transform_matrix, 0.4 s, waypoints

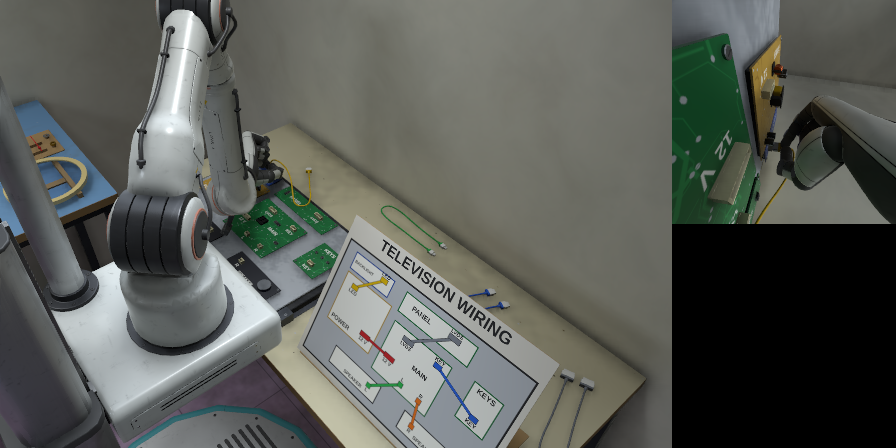R 516 403 62, 88 10 -47, -1 98 17, 0, tips 21 60 153, 27 73 156, 9 64 89, -14 62 79, -32 59 72. Base. Camera -142 -636 967, 47 57 -67, 77 -64 0
matrix: -0.483 -0.013 0.875 0.516 0.146 0.985 0.095 0.403 -0.863 0.174 -0.474 0.062; gripper: 0.000; thumb: 0.021 0.060 0.153; index: 0.027 0.073 0.156; middle: 0.009 0.064 0.089; ring: -0.014 0.062 0.079; little: -0.032 0.059 0.072
base: 0.000 0.000 0.000

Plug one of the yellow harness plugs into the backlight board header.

matrix: -0.482 -0.014 0.876 0.516 0.143 0.985 0.095 0.403 -0.865 0.170 -0.473 0.061; gripper: 0.014; thumb: 0.025 0.040 0.155; index: 0.025 0.093 0.157; middle: 0.008 0.062 0.104; ring: -0.014 0.058 0.087; little: -0.030 0.056 0.083
